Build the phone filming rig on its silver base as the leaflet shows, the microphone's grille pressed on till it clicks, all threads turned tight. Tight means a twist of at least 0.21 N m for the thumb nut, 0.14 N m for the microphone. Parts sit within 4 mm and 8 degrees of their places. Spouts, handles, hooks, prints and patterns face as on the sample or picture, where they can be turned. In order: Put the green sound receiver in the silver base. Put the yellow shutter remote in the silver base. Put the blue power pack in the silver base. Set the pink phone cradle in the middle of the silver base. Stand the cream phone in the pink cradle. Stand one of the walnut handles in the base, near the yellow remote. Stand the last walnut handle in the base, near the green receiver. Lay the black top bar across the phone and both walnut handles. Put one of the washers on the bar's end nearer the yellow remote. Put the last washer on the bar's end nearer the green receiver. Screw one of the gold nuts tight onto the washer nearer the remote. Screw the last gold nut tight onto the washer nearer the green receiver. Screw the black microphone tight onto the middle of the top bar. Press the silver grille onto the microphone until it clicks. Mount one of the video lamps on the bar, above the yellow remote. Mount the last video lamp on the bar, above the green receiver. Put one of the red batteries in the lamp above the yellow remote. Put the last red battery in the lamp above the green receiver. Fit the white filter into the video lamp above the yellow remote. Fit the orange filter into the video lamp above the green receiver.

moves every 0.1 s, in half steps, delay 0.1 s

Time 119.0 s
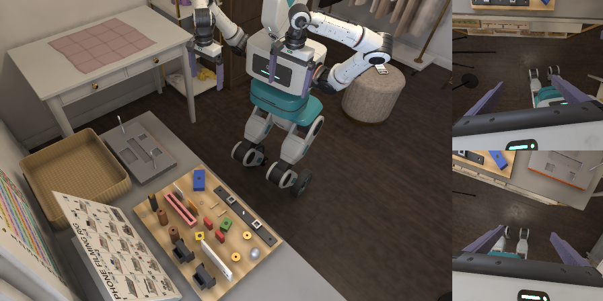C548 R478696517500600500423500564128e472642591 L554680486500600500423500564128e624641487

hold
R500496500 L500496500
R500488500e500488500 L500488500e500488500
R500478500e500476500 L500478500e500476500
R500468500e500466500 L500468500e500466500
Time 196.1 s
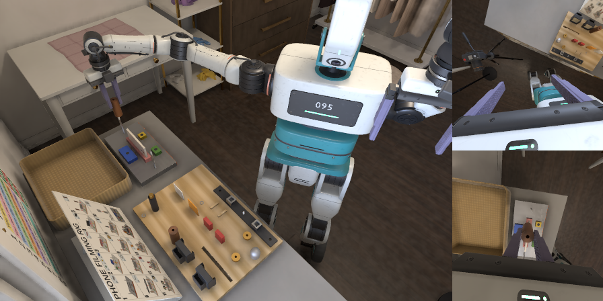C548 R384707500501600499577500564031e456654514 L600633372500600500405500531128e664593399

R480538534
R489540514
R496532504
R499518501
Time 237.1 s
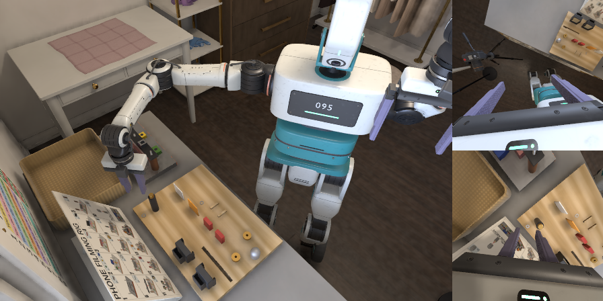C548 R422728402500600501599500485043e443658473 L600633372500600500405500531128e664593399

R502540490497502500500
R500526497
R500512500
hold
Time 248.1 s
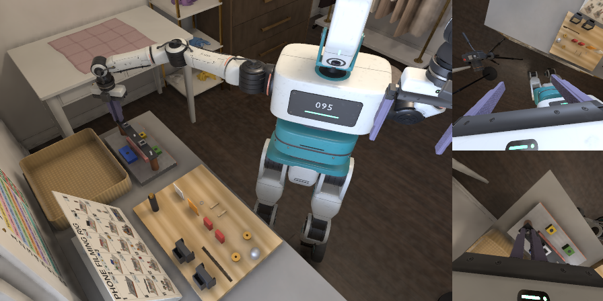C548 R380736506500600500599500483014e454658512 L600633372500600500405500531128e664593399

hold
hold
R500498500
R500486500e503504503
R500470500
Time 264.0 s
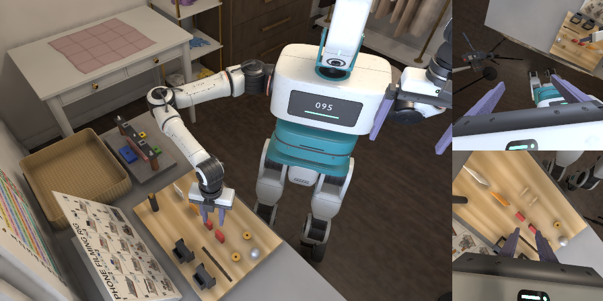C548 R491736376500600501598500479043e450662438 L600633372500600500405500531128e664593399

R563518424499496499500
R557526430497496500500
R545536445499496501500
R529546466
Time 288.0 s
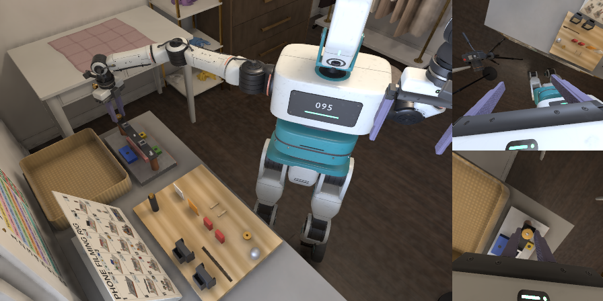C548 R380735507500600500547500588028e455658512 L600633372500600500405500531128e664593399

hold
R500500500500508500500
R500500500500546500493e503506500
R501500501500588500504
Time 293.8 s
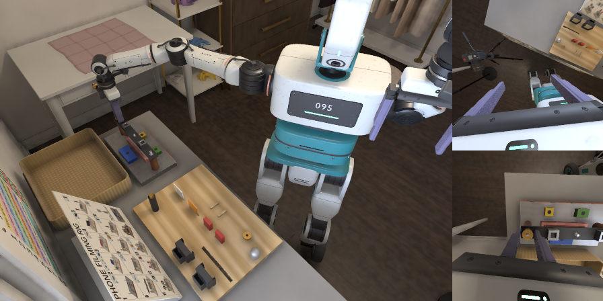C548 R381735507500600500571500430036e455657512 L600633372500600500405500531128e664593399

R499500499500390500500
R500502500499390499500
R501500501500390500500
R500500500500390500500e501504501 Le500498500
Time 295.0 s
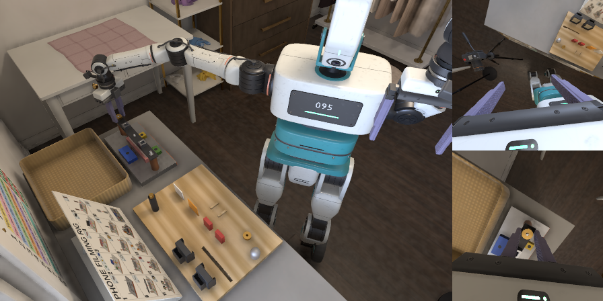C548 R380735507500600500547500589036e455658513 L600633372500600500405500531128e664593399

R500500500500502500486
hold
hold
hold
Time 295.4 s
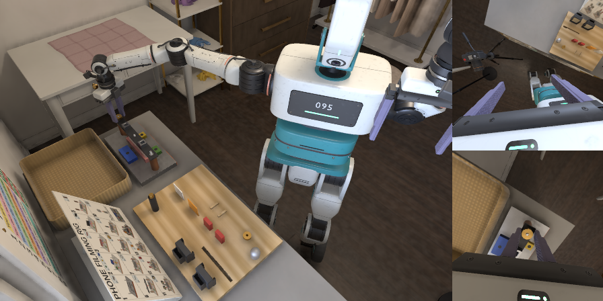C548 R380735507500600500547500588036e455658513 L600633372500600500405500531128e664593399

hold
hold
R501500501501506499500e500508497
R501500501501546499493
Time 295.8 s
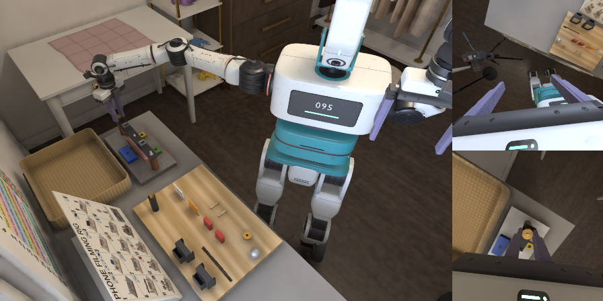C548 R380735507500600500548500588027e455658512 L600633372500600500405500531128e664593399

R501500501500588500504
R501500501500606500500
R501500501500610500500
R501500501500612500500e497502500
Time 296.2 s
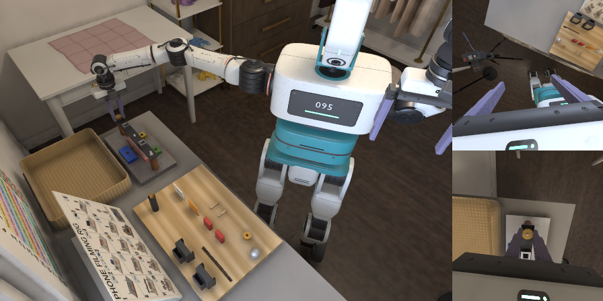C548 R380735507500600500591500542027e455657512 L600633372500600500405500531128e664593399

R501500501500610500500
R501500501500610500500
R501500501500610500500e500498500
R501500501500612500500
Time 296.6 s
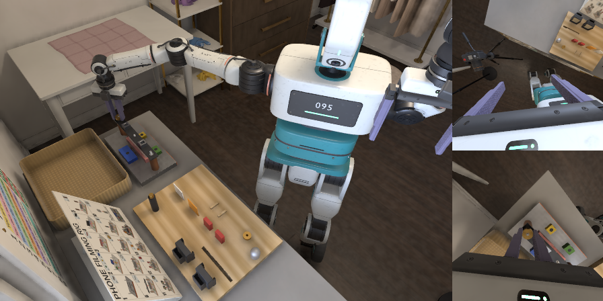C548 R380735507500600500592500460027e455657512 L600633372500600500405500531128e664593399

R501500501500612500500
R501500501500610500500e501502499
R501500501500610500500
R501500501500610500500
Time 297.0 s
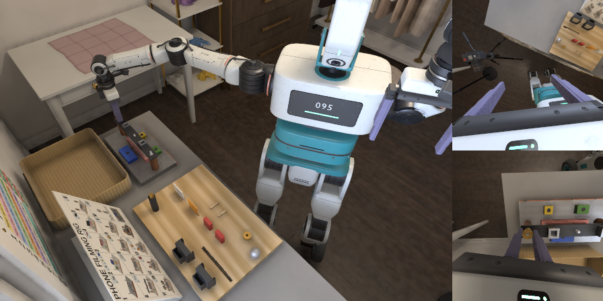C548 R380735507500600500532500405027e455657512 L600633372500600500405500531128e664593399

R503500500500610500500
R503500500500612500500e500500503
R503500500500612500500
R503500500500610500500
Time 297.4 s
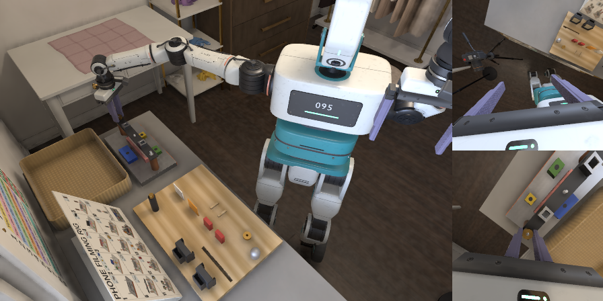C548 R380735507500600500450500413027e455657512 L599633372500600500405500531128e664593399

R503500500500610500500e500498503
R503500500500610500500
R501500499500610500500
R501500499500610500500e503498503
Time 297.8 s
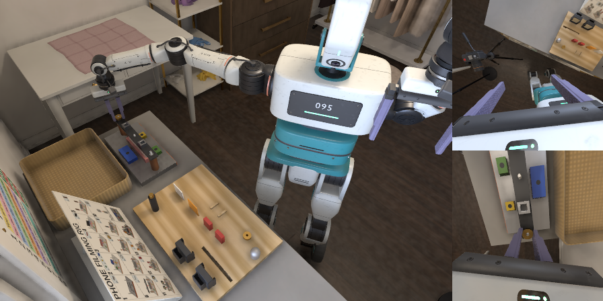C548 R380735507500600500402500478027e454656512 L599633372500600500405500531128e664593399

R501500499500610500500
R501500499500610500500
R500500500500610500500e501500501
R500500500500610500500
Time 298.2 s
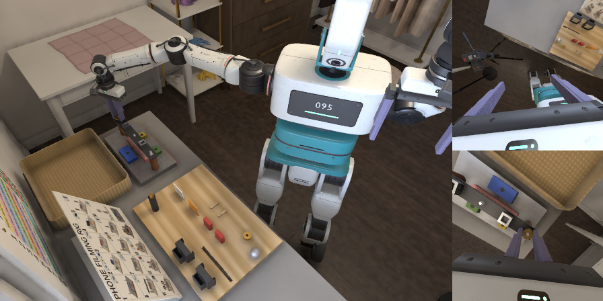C548 R380735507500600500419500558027e454656512 L600633372500600500405500531128e664593399

R500500500500604500500
R500500500500564500500
R500500500500522500500
hold
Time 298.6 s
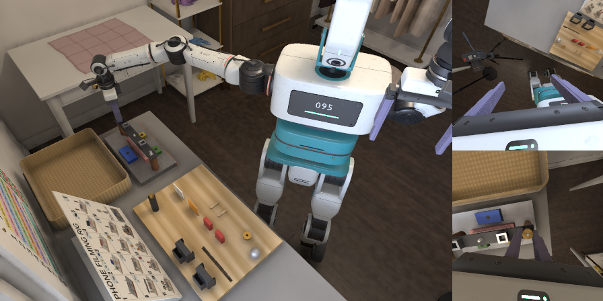C548 R380735507500600500464500593027e454655511 L600633372500600500405500531128e664593399

hold
R500500500500500500510
R500500500500500500509
hold
hold
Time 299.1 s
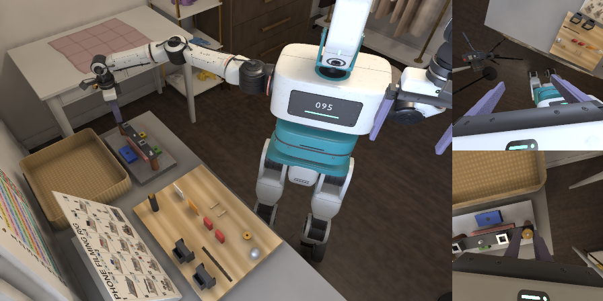C548 R380735507500600500466500594037e454655511 L600633372500600500405500531128e664593399

R500500500500492500500
R500500500500454500500
R500500500500412500500e503506506
R500500500500394500500
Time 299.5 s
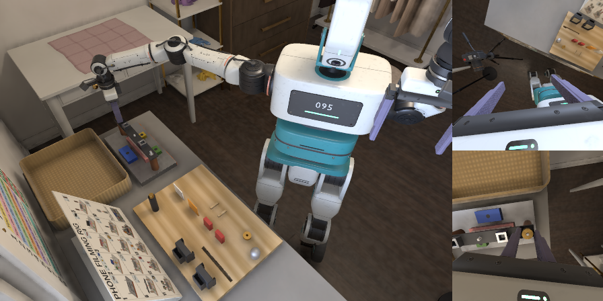C548 R380735507500600500444500583036e454656512 L600633372500600500405500531128e664593399

R500500500500390500500
R500500500500390500500
R500500500500390500500e501504504
R500500500500390500500
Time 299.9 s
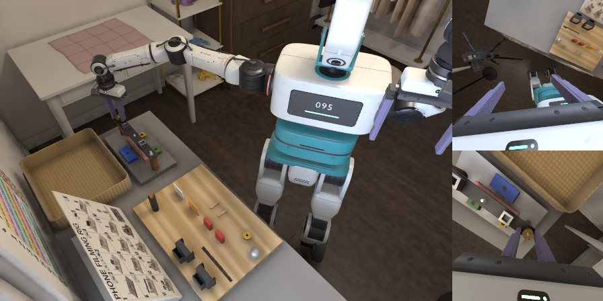C548 R380735507500600500401500515036e454656512 L600633372500600500405500531128e664593399

R500500500500390500500
R500500500500390500500
R500500500500390500500e501506504
R500500500500390500500
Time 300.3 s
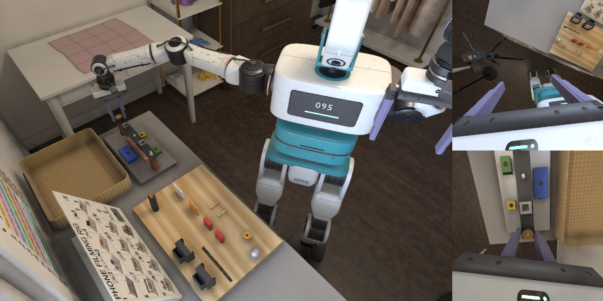C548 R381735507500600500423500436036e455657512 L600633372500600500405500531128e664593399

R500500500500390500500
R500500500500390500500
R500500500499390499500e500506500 Le500498500
R500500500499390499500
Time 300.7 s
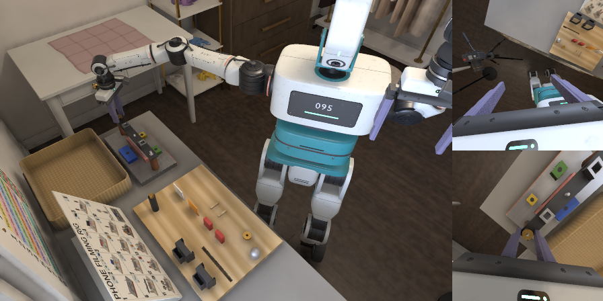C548 R381735507500600500496500400036e455657512 L600633372500600500405500531128e664593399

R500500500500390500500
R499500501500388500500
R499500501500388500500e501506501 Le500498500
R500500500500390500500
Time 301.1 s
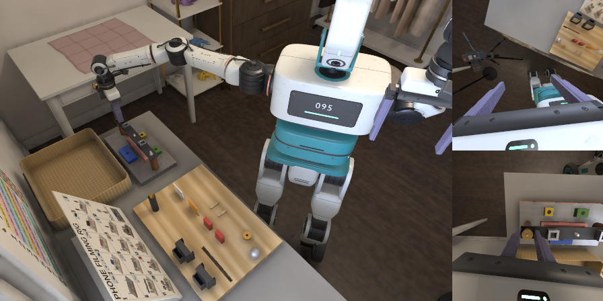C548 R380735507500600500572500430036e455658512 L600633372500600500405500531128e664593400

R500500500500390500500
R500500500500390500500
R500500500500390500500e504506501
R500500500500390500500
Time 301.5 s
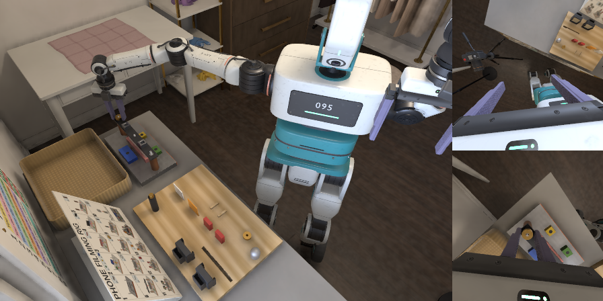C548 R380735507500600500600500496036e455657512 L600633372500600500405500531128e664593400

R500500500499390499500
R500500500500390500500
R500500497500398500500
R500500500500436500500e499506499
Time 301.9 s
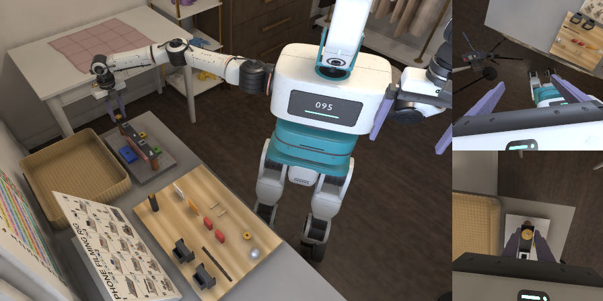C548 R380735507500600500563500578036e455658512 L600633372500600500405500531128e664593399

R500500500
hold
R500500500501500499500
R500500500
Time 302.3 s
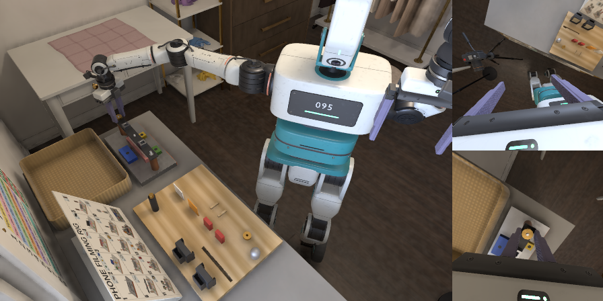C548 R380735507500600500547500588036e455659512 L600633372500600500405500531128e664593399

R500500500500500500500
hold
R500500500500500500486
hold
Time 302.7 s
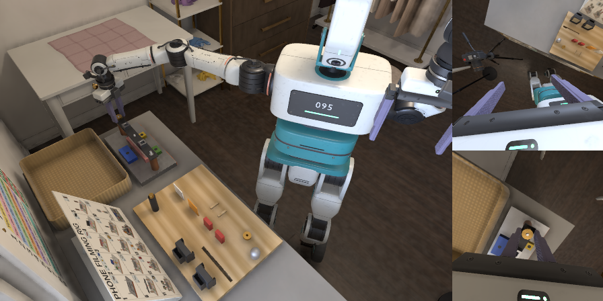C548 R380735507500600500547500588036e455659512 L600633372500600500405500531128e664593399

hold
hold
hold
hold
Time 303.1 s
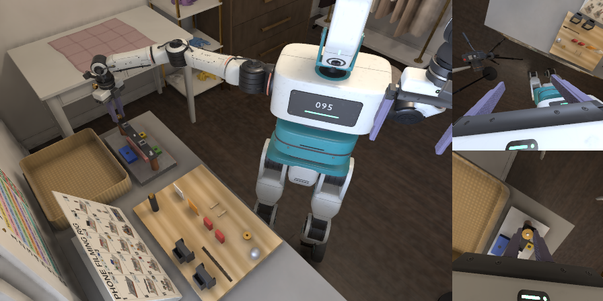C548 R380735507500600500547500588027e455659512 L600633372500600500405500531128e664593399

R501500501500508500500
R501500501500546500493
R500500500500586500504
R500500500500604500500
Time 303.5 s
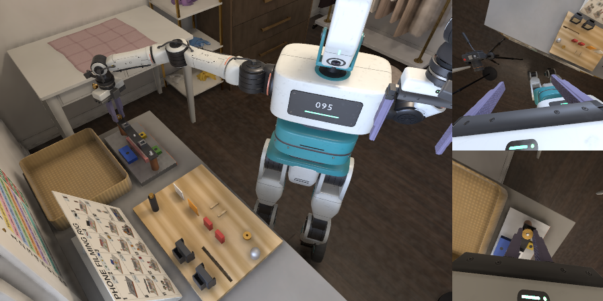C548 R380735507500600500566500575027e455658512 L600633372500600500405500531128e664593399

R501500501500608500500e503502503
R501500501500608500500
R501500501500608500500
R501500501500610500500
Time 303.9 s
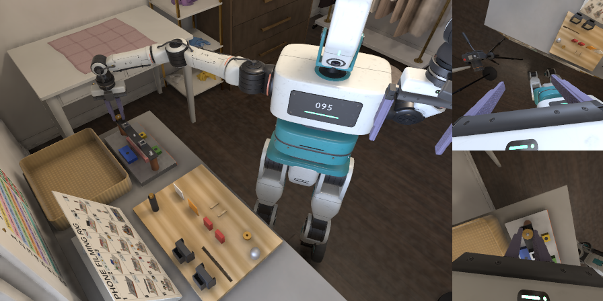C548 R380735507500600500600500503027e455658512 L600633372500600500405500531128e664593400

R501500501500610500500e500502500
R501500501500608500500
R501500501500608500500
R501500501500608500500
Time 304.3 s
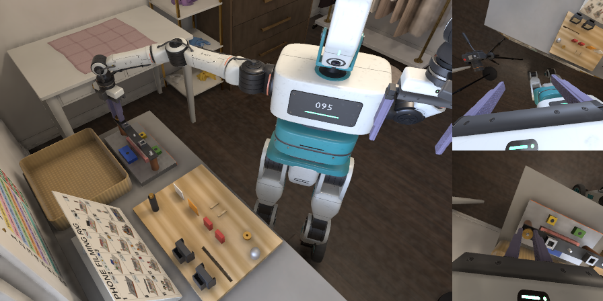C548 R380735507500600500570500429027e455657512 L599633372500600500405500531128e664593400

R501500501500608500500e500502500
R501500501500608500500
R501500501500608500500
R503500500500608500500
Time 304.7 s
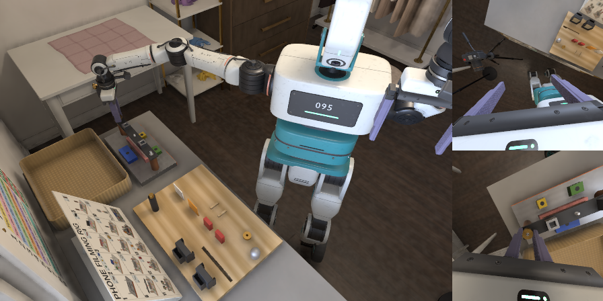C548 R380735507500600500496500400027e455657512 L600633372500600500405500531128e664593400

R503500500500610500500e500502500 Le501500499
R503500500500610500500
R503500500500606500500
R503500500499588499500
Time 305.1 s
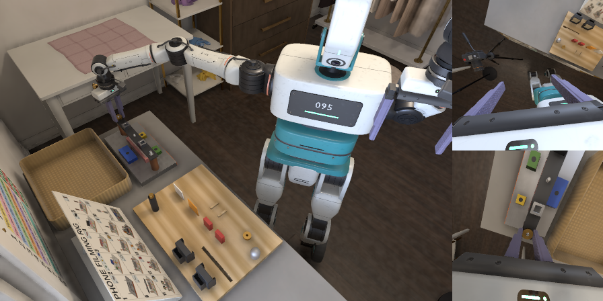C548 R380735507499600500424500435027e455656512 L599633372500600500405500531128e664593399

R503500500499570499500
R503500500500564500500e499502501
R501500499500564500500
R501500499499562499500
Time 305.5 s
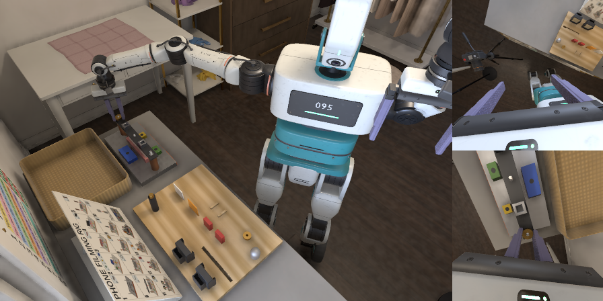C548 R380735507500600500401500484027e455656512 L600633372500600500405500531128e664593399

R501500499499562499500
R501500501500564500500
R501500501500566500500e500502503
R501500501500566500500
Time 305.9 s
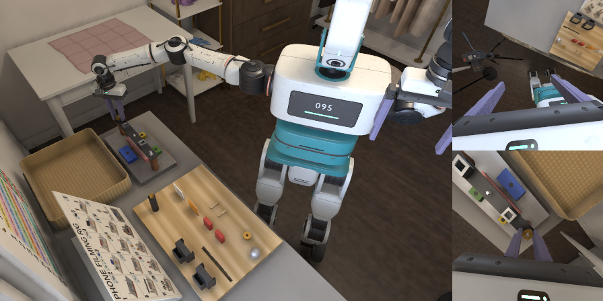C548 R380735507500600500404500529029e455656512 L600633372500600500405500531128e664593399

R501500499500566500490
R501500499500566500490
R500500500499564499500
R499500499499562499500e497504497
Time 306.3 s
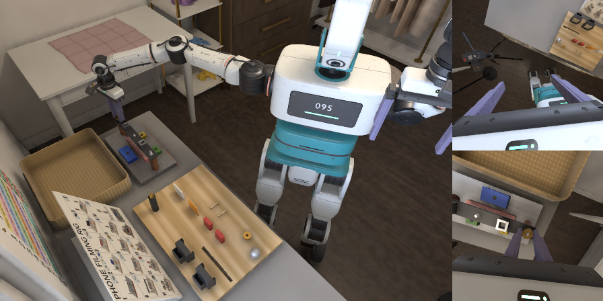C548 R381735507500600500430500571028e455655512 L600633372500600500405500531128e664593399

R500500500500556500500
R500500500500536500500
R501500501500516500500
R500500500
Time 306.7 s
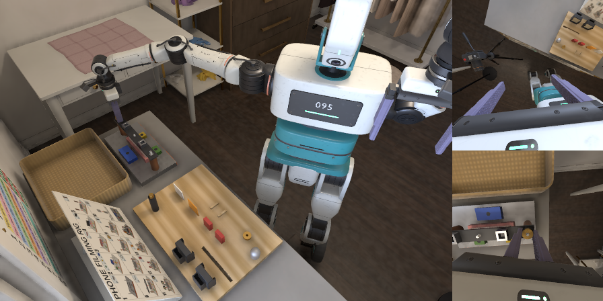C548 R380735507500600500455500589028e455655512 L600633372500600500405500531128e664593399

hold
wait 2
R500500500500504500515
hold
hold
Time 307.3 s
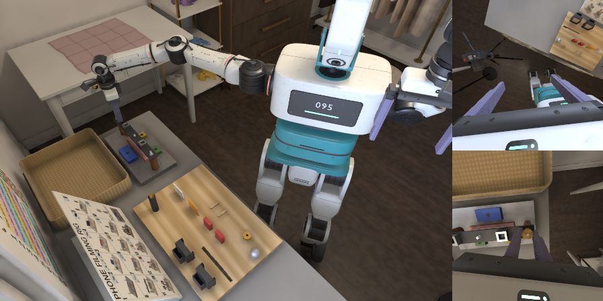C548 R380735507500600500456500590032e455655512 L600633372500600500405500531128e664593399

hold
R500492500
R500476500
R504456496500498500500
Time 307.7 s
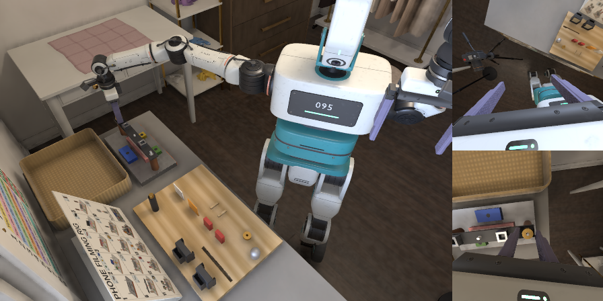C548 R380734507500600500457500590043e455655513 L600633372500600500405500531128e664593399

R511440489500494500500
R526442475500484500500e519484529
R546462455501472499500e533490540
R560484441501464499500
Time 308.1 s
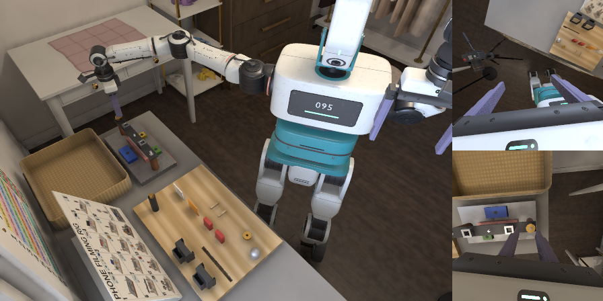C548 R385722503499600500449500586043e460651519 L600633372500600500405500531128e664593399

R564500437499462499500
R566508436499462499500
R567508437499464499500e522500523
R567508437499464499500e517504517
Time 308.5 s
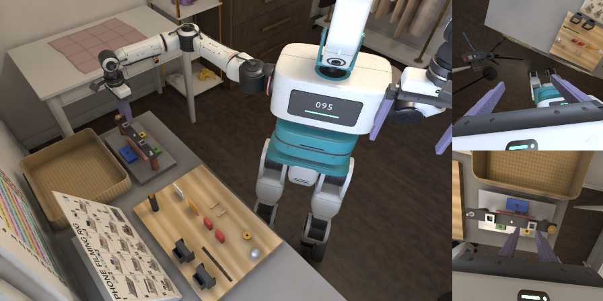C548 R399722489499600501427499568043e466650526 L600633372500600500405500531128e664593399

R566508436499462499500
R564508437499462499500
R564508437500462497500
R564506437500464497500e497502497
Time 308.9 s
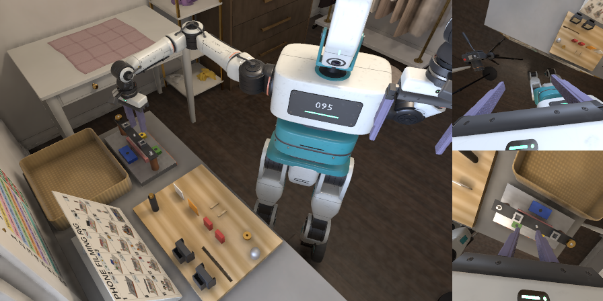C548 R413724476499600500411499545043e468649527 L600633372500600500405500531128e664593399

R564506437499464499500e494506494
R564506437499462499500e493508496
R564508437499462499500
R566508439499464499500
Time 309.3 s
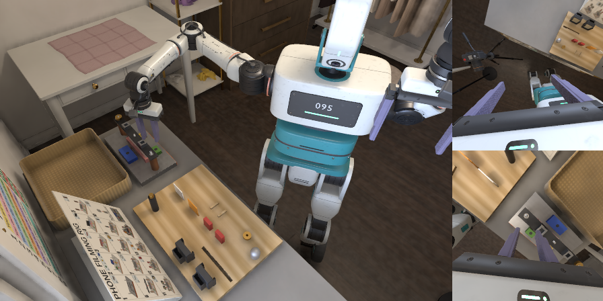C548 R428725462499600500402499518043e466650526 L600633372500600500405500531128e664593399

R566508439500464497500
R564506437500462497500
R564506437499462499500e471514467
R564506437499464499500
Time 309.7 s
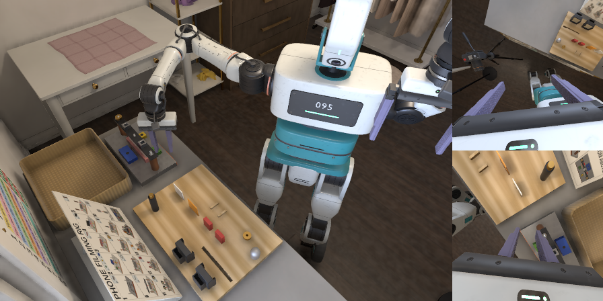C548 R442727448500600501401500489043e460651520 L600633372500600500405500531128e664593399

R564506437500464500500
R564508437500462500500
R564506437499462499500
R564506440499464499500
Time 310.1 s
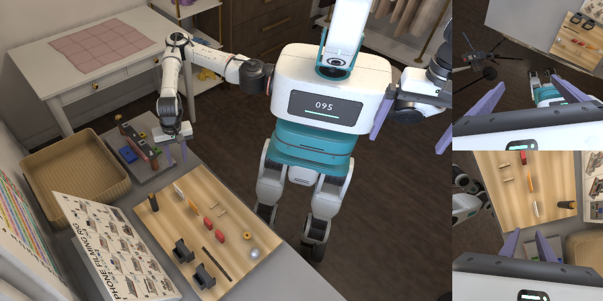C548 R457728434499600500408500462043e452653507 L600633372500600500405500531128e664593399

R566508439499464499500
R564506437499464499500
R564506437500462500500
R564508437500462500500
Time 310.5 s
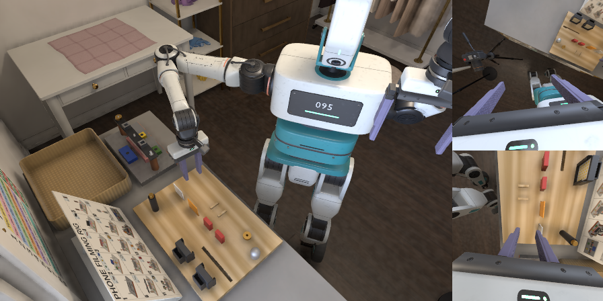C548 R471729421500600500422500438043e445657489 L600633372500600500405500531128e664593399

R564508437500464500500
R564506437499464499500
R564506437499462499500e500516402
R563506439499462499500e508508400
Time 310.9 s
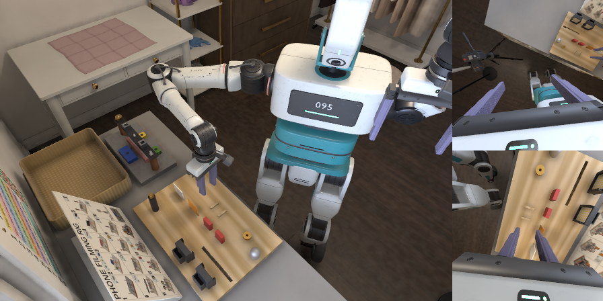C548 R486731407500600500443500418043e443662466 L600633372500600500405500531128e664593399

R563506439500464500500e515510398
R564506437500464500500
R564506437499464499500
R564510440499464499500
